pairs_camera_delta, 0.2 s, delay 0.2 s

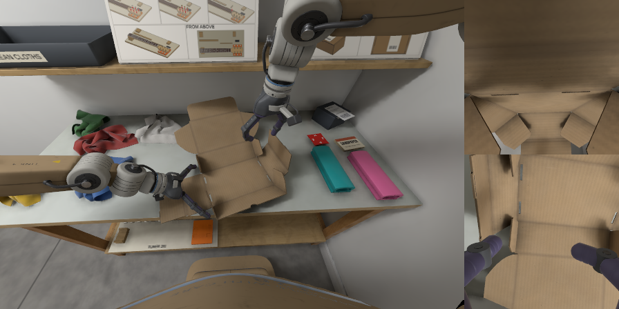R 86 -55 458, -7 58 81, -90 31 -30, 66, tips 0 -47 146, 0 35 137. L -103 124 555, 68 26 68, -35 -71 61, 126, tips 0 101 126, 0 -102 129. Base. Head -3 49. Camera 1307, 0 -66 -76

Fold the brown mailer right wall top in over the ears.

R: position x=-36 y=+11 z=-6 rotation rx=-1.5 ry=+0.2 rz=-1.2 grip=-23 thumb thumb_x=+0 thumb_y=+17 thumb_z=-15 index index_x=+0 index_y=-7 index_z=-6 | L: position x=+0 y=+0 z=+0 rotation rx=+0.0 ry=+0.1 rz=+0.1 thumb thumb_x=+0 thumb_y=+0 thumb_z=+0 index index_x=+0 index_y=+0 index_z=-1 | base forward=+0 left=+0 turn_left=+0.0
